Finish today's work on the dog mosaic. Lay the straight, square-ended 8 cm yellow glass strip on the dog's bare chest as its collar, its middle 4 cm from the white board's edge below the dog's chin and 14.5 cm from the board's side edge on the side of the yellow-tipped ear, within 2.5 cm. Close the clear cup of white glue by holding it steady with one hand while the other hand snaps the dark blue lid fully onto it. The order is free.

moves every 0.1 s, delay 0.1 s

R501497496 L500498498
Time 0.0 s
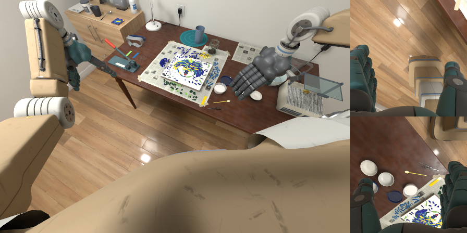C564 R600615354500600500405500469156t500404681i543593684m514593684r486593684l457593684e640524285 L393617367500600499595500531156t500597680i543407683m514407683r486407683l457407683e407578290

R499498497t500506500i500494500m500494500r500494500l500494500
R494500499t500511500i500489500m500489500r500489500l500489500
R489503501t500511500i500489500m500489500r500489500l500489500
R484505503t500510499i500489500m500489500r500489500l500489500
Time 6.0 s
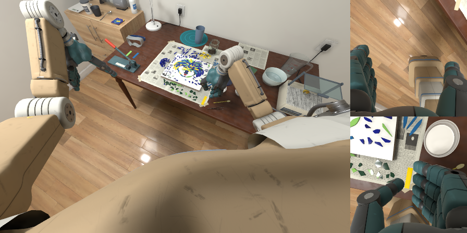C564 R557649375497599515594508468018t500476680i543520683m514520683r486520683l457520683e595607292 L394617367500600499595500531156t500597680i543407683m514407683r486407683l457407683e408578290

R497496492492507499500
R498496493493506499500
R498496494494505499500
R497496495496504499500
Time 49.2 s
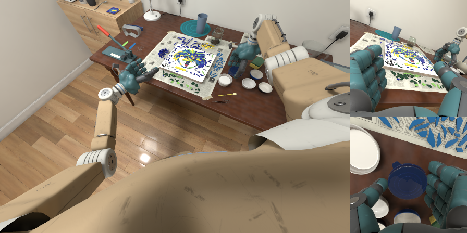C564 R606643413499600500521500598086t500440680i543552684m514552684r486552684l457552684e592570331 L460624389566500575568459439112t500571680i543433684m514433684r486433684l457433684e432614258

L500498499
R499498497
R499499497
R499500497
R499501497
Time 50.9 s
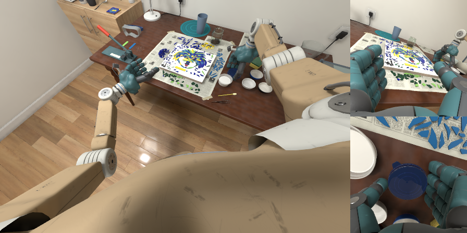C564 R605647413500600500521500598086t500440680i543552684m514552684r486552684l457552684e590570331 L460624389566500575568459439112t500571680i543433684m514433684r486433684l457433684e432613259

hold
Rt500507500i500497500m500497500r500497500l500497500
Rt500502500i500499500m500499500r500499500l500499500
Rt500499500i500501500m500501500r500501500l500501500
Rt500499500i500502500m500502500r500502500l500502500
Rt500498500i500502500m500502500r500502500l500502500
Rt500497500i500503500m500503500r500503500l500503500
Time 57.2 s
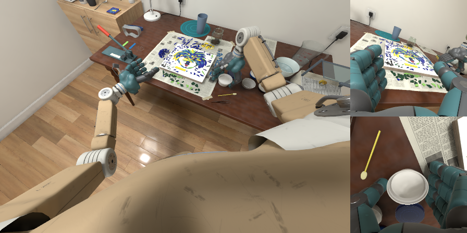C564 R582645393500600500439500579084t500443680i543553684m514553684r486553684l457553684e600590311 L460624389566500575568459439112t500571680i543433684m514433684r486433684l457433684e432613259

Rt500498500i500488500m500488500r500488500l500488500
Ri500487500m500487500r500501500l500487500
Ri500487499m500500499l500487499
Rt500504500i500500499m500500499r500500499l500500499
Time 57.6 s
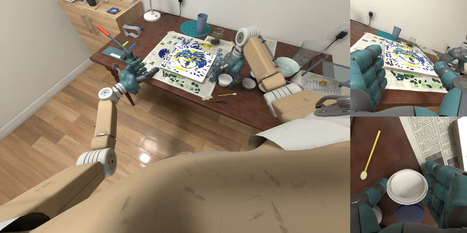C564 R582645393500600500439500579074t500443680i543543684m514542684r486543684l457542684e600590311 L460624389566500575568459439112t500571680i543433684m514433684r486433684l457433684e432613259

Rt500509500i500499499m500499499l500499499
Rt500510499
Rr500499499
Rt500507500
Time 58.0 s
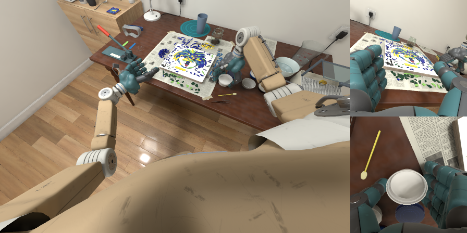C564 R582645393500600500439500579073t500444680i543543684m514543684r486543684l457543684e600590311 L460624389566500575568459439112t500571680i543433684m514433684r486433684l457433684e432613259

Rr500497499
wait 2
R500495499
R500492499
R499486499
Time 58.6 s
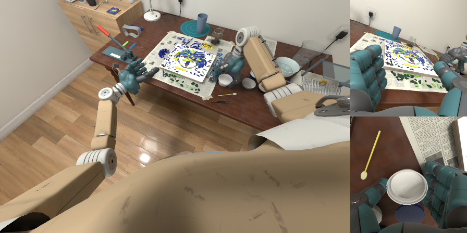C564 R582645393500600500439500579073t500444680i543543684m514543684r486543684l457543684e600590311 L460624389566500575568459439112t500571680i543433684m514433684r486433684l457433684e432613259

R499480499
R498475499500501500500
R496475500500502500500
R491477503500505501500
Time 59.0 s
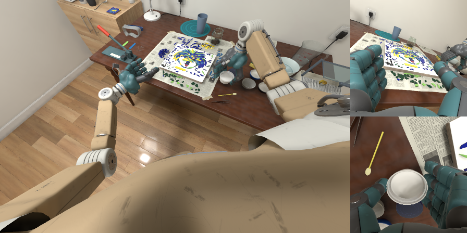C564 R582638393500600500439500579073t500444680i543543684m514543684r486543684l457543684e602587313 L460624389566500575568459439112t500571680i543433684m514433684r486433684l457433684e432613259

R484482505500509502500
R477487508500513502500
R472491509500516503500
R467492511500518503500
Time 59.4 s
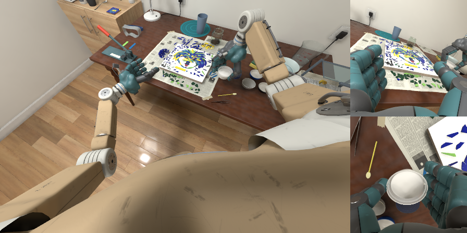C564 R576631396498600501450498587073t500444680i543543684m514543684r486543684l457543684e598585317 L460624389566500575568459439112t500571680i543433684m514433684r486433684l457433684e432613259

R465492511500518503500
R464492511500517503500
R463492510500518502500
R461491510499518502500
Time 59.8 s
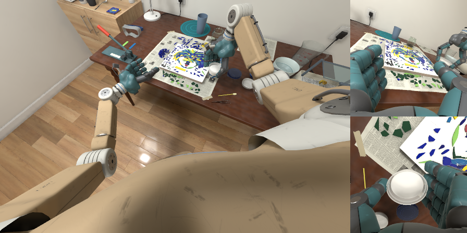C564 R563629400494600501473497596073t500444680i543543684m514543684r486543684l457543684e587586323 L460624389566500575568459439112t500571680i543433684m514433684r486433684l457433684e432613259

R460491510499517502500
R459490510499517502500
R457489509498518502500
R456488508498517501500
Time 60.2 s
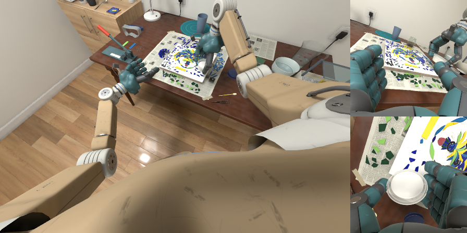C564 R543626406491600501504499600073t500444680i543543684m514543684r486543684l457543684e573584329 L460624389566500575568459439112t500571680i543433684m514433684r486433684l457433684e433613259

R454489508498517500500
R453488507499517499500
R453487506499517499500
R454487505499516499500
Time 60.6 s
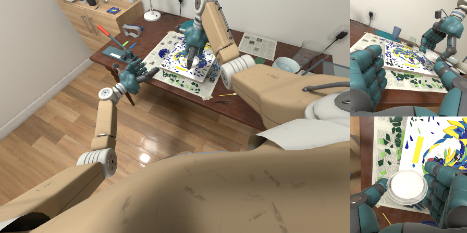C564 R526622410491600499527503596073t500444680i543543684m514543684r486543684l457543684e556578335 L461624389566500575568459439112t500571680i543433684m514433684r486433684l457433684e433613258

R453486505499515498500
R453486503500515497500
R453486502501515496500
R456487499501512496500
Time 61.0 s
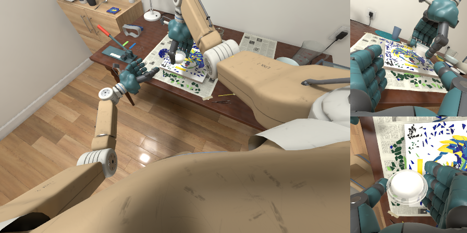C564 R503617413495600499553504585073t500445680i543543684m514543684r486543684l457543684e538568338 L461624389566500575568459439112t500571680i543433684m514433684r486433684l457433684e433614258

R460488495501509497500
R466491491501506499500
R472494488501503500500
R477497487501502500500
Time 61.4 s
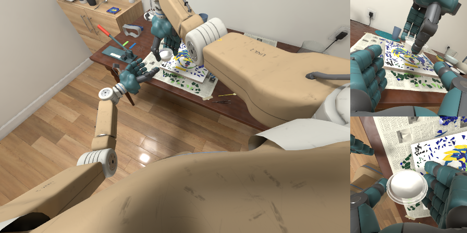C564 R487613413500600499565501576073t500445680i543543684m514543684r486543684l457543684e523554339 L461624389566500575568459439112t500571680i543433684m514433684r486433684l457433684e434614258

R480498487
R486497488
R492497490
R497498492
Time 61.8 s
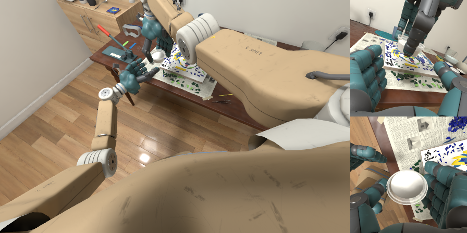C564 R476613409500600500567500574073t500445680i543543684m514543684r486543684l457543684e517552337 L461624389566500575568459439112t500571680i543433684m514433684r486433684l457433684e434614258

hold
hold
L502498500r500501500
L506498505t500495500i500505500m500505500r500505500l500505500
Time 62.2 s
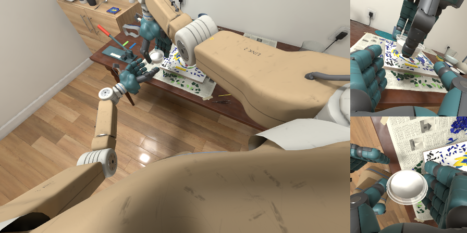C564 R474613408500600500567500575073t500445680i543543684m514543684r486543684l457543684e517552336 L461624389566500575568459439112t500571680i543433684m514433684r486433684l457433684e434614258

L511497511
L517498518i500505500m500505500r500505500l500505500
L521498522t500495500i500505500m500505500r500505500l500505500
L521498521t500495500
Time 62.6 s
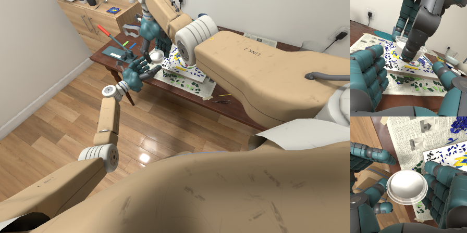C564 R474613408500600500567500575073t500445680i543543684m514543684r486543684l457543684e517553336 L464624393566499575568459439105t500568680i543437684m514437684r486437684l457437684e435611264

L517498517t500499500i500501500m500501500r500501500l500501500
L512498511t500496500i500501500m500501500r500501500l500501500
L508497507t500498500
L504497502t500497500i500501500m500501500r500501500l500501500
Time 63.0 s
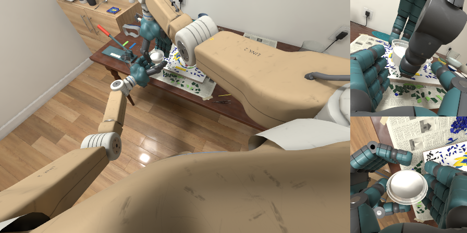C564 R474613408500600500567500575073t500445680i543543684m514543684r486543684l457543684e517553336 L473624403567499575568459439098t500564680i543440684m514440684r486440684l457440684e438605272

Lt500494500i500503500m500503500r500503500l500503500
Lt500498500i500501500m500501500r500501500l500501500
Lt500499500
Lt500498500i500503500m500503500r500503500l500503500
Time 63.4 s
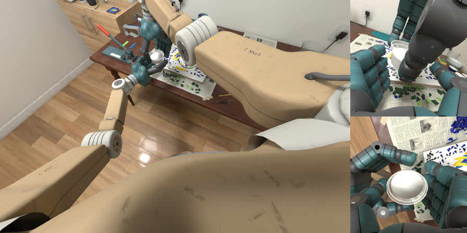C564 R474613408500600500567500575073t500445680i543543684m514543684r486543684l457543684e517553336 L474624404566500575568459439093t500561680i543442684m514442684r486442684l457442684e438605273

Lt500492500i500508500m500508500r500508500l500508500
Lt500488500i500512500m500512500r500512500l500512500
Lt500488500i500512500m500512500r500512500l500512500
Lt500488500i500512500m500512500r500512500l500512500
Lt500488500i500512500m500512500r500512500l500512500
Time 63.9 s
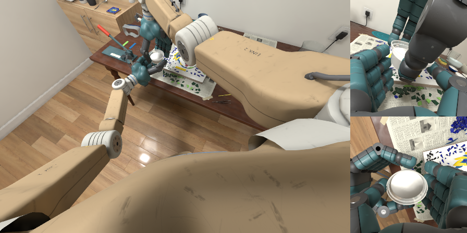C564 R474613408500600500567500575073t500445680i543543684m514543684r486543684l457543684e517553336 L474624404566500575568459439074t500552680i543452684m514452684r486452684l457452684e438605273

Lt500488500i500512500m500512500r500512500l500512500
Lt500492500i500499500m500512500r500512500l500512500
R501497495500500500500 Lt500501500m500513500r500513500l500513500
Lt500493499i500502499m500502499r500502499l500502499
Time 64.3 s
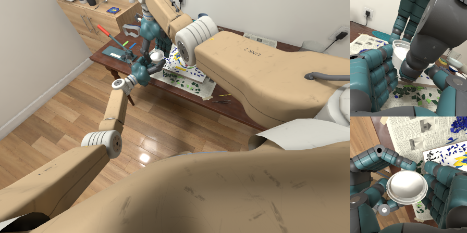C564 R474613408500600500567500574073t500444680i543543684m514543684r486543684l457543684e517553336 L473624404566500575568459440057t500545681i543462684m514462684r486462684l457462684e438605273

Lt500486497i500503498m500504498r500504498l500504498
Lt500480496i500505498m500506498r500506498l500506498
Lt500482496
Li500507498
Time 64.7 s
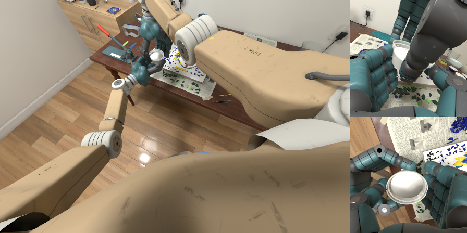C564 R474613408500600500567500574073t500444680i543543684m514543684r486543684l457543684e517552336 L473624404566500575568459440056t500544680i543462684m514462684r486462684l457462684e438605273

Lt500485497
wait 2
R502498495t500503500i500498500m500498500r500499500l500498500
Rt500501500i500499500m500499500r500499500l500499500
Rt500499500i500501500m500501500r500501500l500501500
Rt500498500i500502500m500502500r500502500l500502500
Rt500498500i500503500m500503500r500503500l500503500
Rt500497500i500503500m500503500r500503500l500503500
Rt500493500i500511500m500511500r500512500l500511500
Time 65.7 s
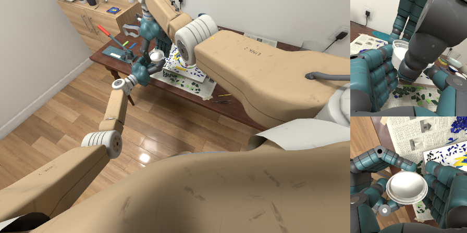C564 R474613408500600500567500574078t500442680i543546684m514546684r486546684l457546684e517552336 L474624404566500575568459439055t500543680i543462684m514462684r486462684l457462684e438605273

Rt500494500r500512500
Rt500497500r500508500
Rt500501500
Rt500503500
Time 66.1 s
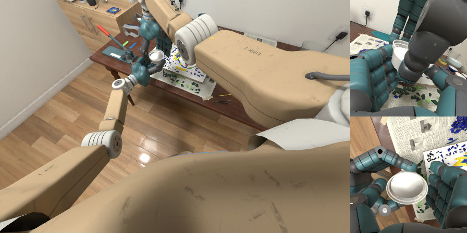C564 R474613408500600500567500574092t500439680i543556684m514556684r486556684l457556684e517552336 L474624404566500575568459439055t500543680i543462684m514462684r486462684l457462684e438605273

hold
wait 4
R503492495t500495500i500506500m500506500r500506500l500506500
R503485495t500489500i500512500m500512500r500512500l500512500
R507479498
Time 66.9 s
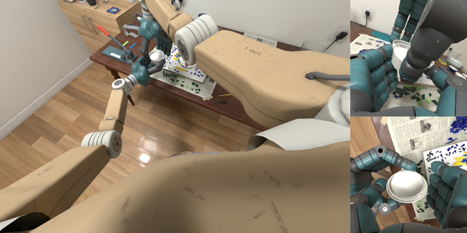C564 R474611408500600500567500574095t500438680i543559684m514559684r486559684l457559684e517552336 L474624404566500575568459439055t500543680i543462684m514462684r486462684l457462684e438605273

R513475501
R525478507
R536485512
R543493514
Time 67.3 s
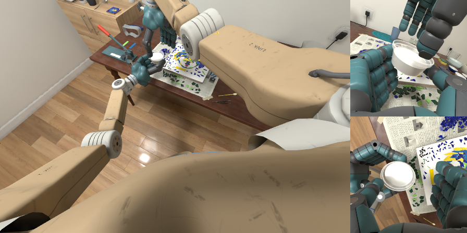C564 R481602412500600500567500575112t500430680i543567684m514567684r486567684l457567684e520550338 L474624404566500575568459439055t500543680i543462684m514462684r486462684l457462684e439605273

R547498514
R548502510500498500500
R548505505500497500500
R547509499500496500500
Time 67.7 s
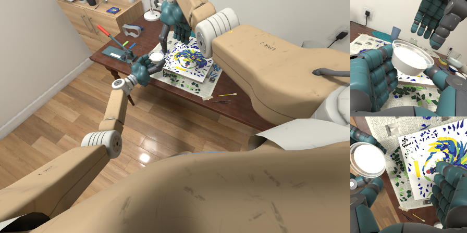C564 R501603418500600499565501576112t500429680i543568684m514568684r486568684l457568684e531551342 L474624404566500575568459439055t500543680i543462684m514462684r486462684l457462684e438605273

R548512495500494500500
R547513494501493500500
R547513494500494499500
R547513494500494499500
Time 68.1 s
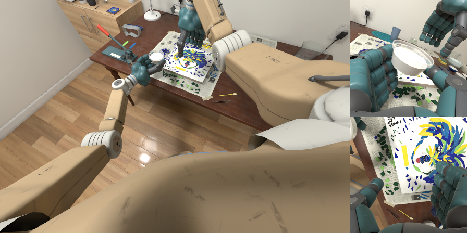C564 R522609418499600501558500582112t500429680i543568684m514568684r486568684l457568684e547564341 L473624404566500575568459439055t500543680i543462684m514462684r486462684l457462684e438605273

R547513495500494500500
R547514495500494500500
R547513495500494500500
R546513494500493499500
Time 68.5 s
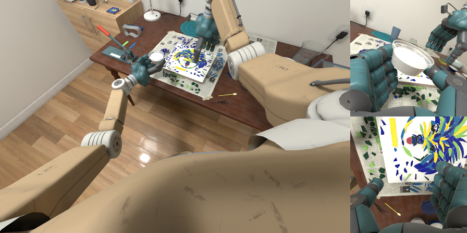C564 R543615416499600500550500587112t500429680i543568684m514568684r486568684l457568684e562571338 L473624404566500575568459439055t500543680i543462684m514462684r486462684l457462684e438605273

R547513494500493499500
R546513494500494500500
R548513495500494500500
R547513495500494500500
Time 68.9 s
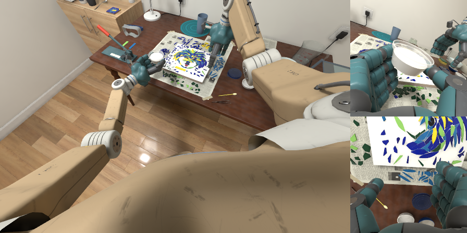C564 R564622415499600500540500592112t500429680i543568684m514568684r486568684l457568684e576574334 L473624404566500575568459439055t500543680i543462684m514462684r486462684l457462684e437605273

R547513494500494500500
R546512495500494499500
R547513495500494499500
R546512495501494500500
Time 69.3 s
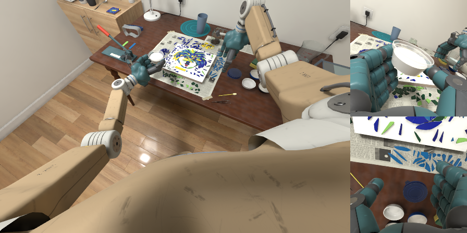C564 R585629414499600499531501595112t500429680i543568684m514568684r486568684l457568684e587573331 L473624404566500575568459439055t500543680i543462684m514462684r486462684l457462684e437605273

R545513494501494500500
R539513494501495499500
R528513495501496499500
R515510496
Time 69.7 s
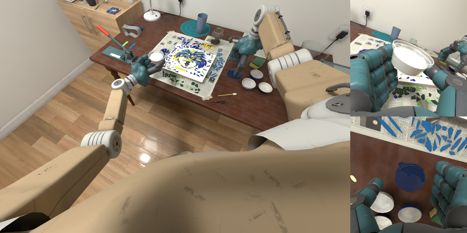C564 R602635412499600500523501597112t500429680i543568684m514568684r486568684l457568684e595571329 L473624404566500575568459439055t500543680i543462684m514462684r486462684l457462684e437605273

R505506497
R500502497500500499500
hold
hold
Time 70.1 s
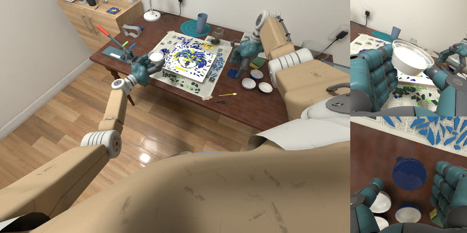C564 R606639412499600500521501598112t500429680i543568684m514568684r486568684l457568684e595570329 L473624404566500575568459439055t500543680i543462684m514462684r486462684l457462684e437605273

hold
hold
R498498498
R498500498
R498501499
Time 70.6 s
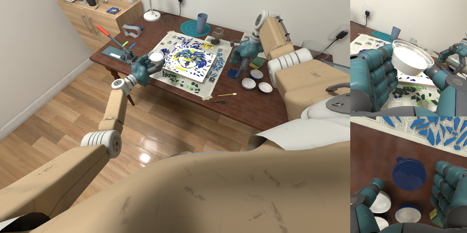C564 R606639412499600500521500598112t500429680i543568684m514568684r486568684l457568684e595570329 L473624404566500575568459439055t500543680i543462684m514462684r486462684l457462684e437605273

R498502499
R498502499501500499500
R498502498
R499502497
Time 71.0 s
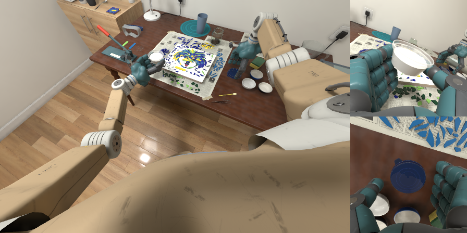C564 R606642413500600500521500598112t500429680i543568684m514568684r486568684l457568684e593570330 L473624404566500575568459439055t500543680i543462684m514462684r486462684l457462684e437605273

R499502497
R499503497
R498503497
R498503496
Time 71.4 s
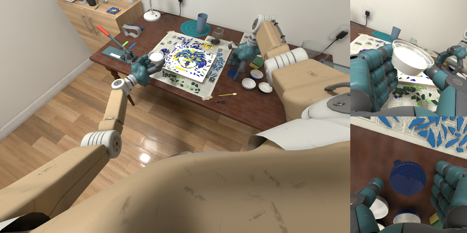C564 R606644413500600500521500598112t500429680i543568684m514568684r486568684l457568684e592571330 L473624404566500575568459439055t500543680i543462684m514462684r486462684l457462684e437605273

R499502496
R500502496
R499502497
R499503497
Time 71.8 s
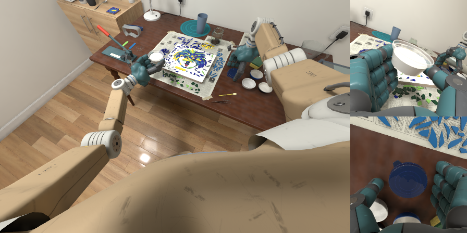C564 R605646413500600500521500598112t500429680i543568684m514568684r486568684l457568684e591571330 L473624404566500575568459439055t500543680i543462684m514462684r486462684l457462684e437605273

R499503496
R499502496
R498497496
hold
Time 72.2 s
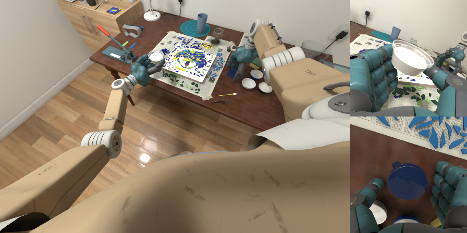C564 R606648413500600500521500598113t500429680i543568684m514568684r486568684l457568684e590570331 L473624404566500575568459439055t500543680i543462684m514462684r486462684l457462684e437605274

hold
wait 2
Rt500499500
R500496496
hold
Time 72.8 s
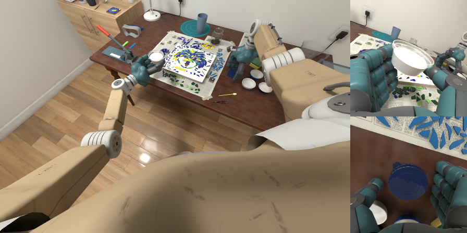C564 R605648413500600500521500598113t500429680i543568684m514568684r486568684l457568684e590571331 L473624404566500575568459439055t500543680i543462684m514462684r486462684l457462684e437605273

R499496497
hold
R498496496
hold
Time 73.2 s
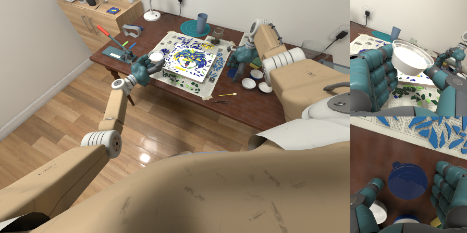C564 R605648413500600500521500598113t500428680i543568684m514568684r486568684l457568684e591571331 L473624404566500575568459439055t500543680i543462684m514462684r486462684l457462684e437605273

hold
Rt500503500i500498500m500498500r500498500l500498500
Rt500509500i500492500m500492500r500492500l500492500
Rt500512500i500489500m500489500r500489500l500489500
Rt500512500i500489500m500489500r500489500l500489500
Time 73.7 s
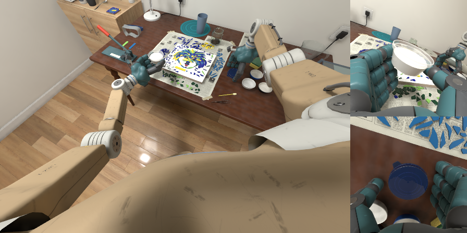C564 R605647413500600500521500598109t500430680i543565684m514565684r486565684l457565684e591571330 L473624404566500575568459439055t500543680i543462684m514462684r486462684l457462684e437605273

Rt500512500i500489500m500489500r500489500l500489500
Rt500512500i500489500m500489500r500489500l500489500
Rt500500499i500488500m500488500r500501500l500488500
Rt500499500i500488500m500501500l500488500
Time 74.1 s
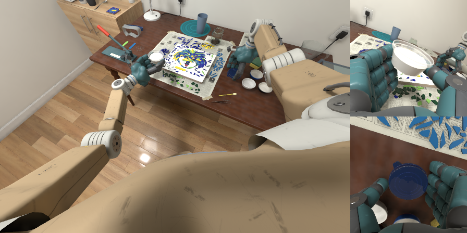C564 R605647413500600500521500598087t500441680i543553684m514553684r486553684l457553684e591571330 L473624404566500575568459439055t500543680i543462684m514462684r486462684l457462684e437605273

Rt500504500i500500499m500501499r500500499l500500499
Rt500510500i500500499m500501499l500500499
Rt500514500i500498499m500500499r500500499l500498499
Rm500496500r500497500
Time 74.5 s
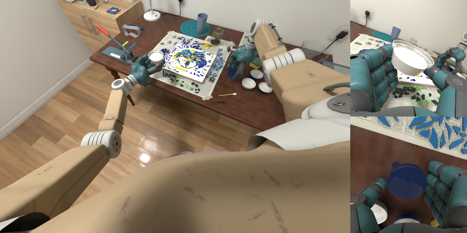C564 R605647413500600500521500598087t500439680i543552684m514552684r486552684l457552684e591571330 L473624404566500575568459439055t500543680i543462684m514462684r486462684l457462684e437605273

Rm500495500r500496500
Rt500510500m500494500r500495500
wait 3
Lt500486497i500508497
hold
R499497495
hold
hold
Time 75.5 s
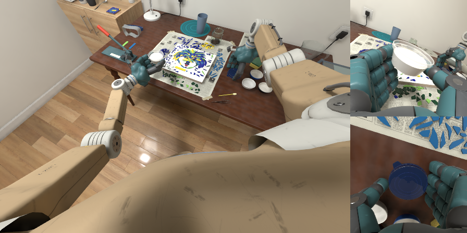C564 R605647413500600500521500598086t500441680i543553683m514553683r486553683l457553683e591572330 L473624404566500575568459439055t500543680i543462684m514462684r486462684l457462684e437605273

hold
R498490497
R498483497
R498475498
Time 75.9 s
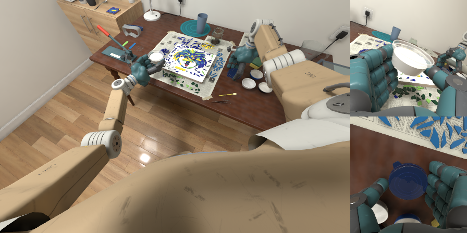C564 R605646412500600500521500598086t500441680i543553683m514553683r486553683l457553683e592572329 L473624404566500575568459439055t500543680i543462684m514462684r486462684l457462684e437605273

R495470498500501500500
R484469499500503500500
R471472500500505500500
R459477501500506500500
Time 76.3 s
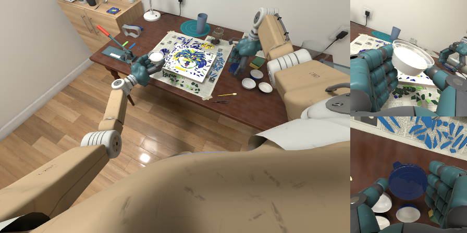C564 R602635413501600501523499597086t500441680i543553683m514553683r486553683l457553683e594571329 L473624404566500575568459439055t500543680i543462684m514462684r486462684l457462684e437605273

R453479503500507501500
R449480503500508501500
R449480503500508500500
R450481503500507500500
